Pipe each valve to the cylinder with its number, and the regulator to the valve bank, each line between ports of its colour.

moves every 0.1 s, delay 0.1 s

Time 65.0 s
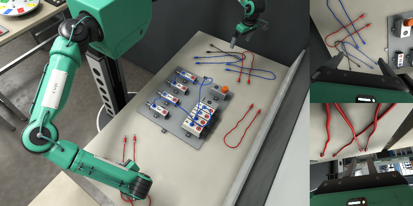C555 R448724323438557554435500424033e405648322 L617688480500600500413500450110e581622566

hold
hold
hold
R493502505506500495497
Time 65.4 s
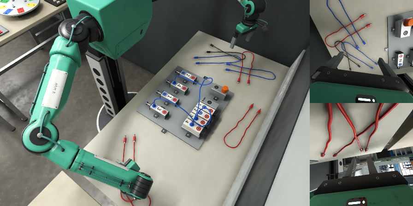C555 R449724324438557554435500424033e406648321 L617688480500600500413500450110e581622566

R487505511512500490500
R483507514516500486496
R482507515518499484492
R481508516519499484500e483501504
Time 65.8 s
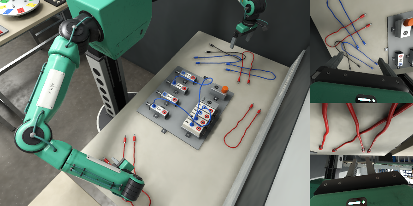C555 R444726328447556564437524426022e400648323 L617688480500600500413500450110e581622566

R483509515517500485500e487501503
R489510510511500491500
R495510504505500496500
R498507501
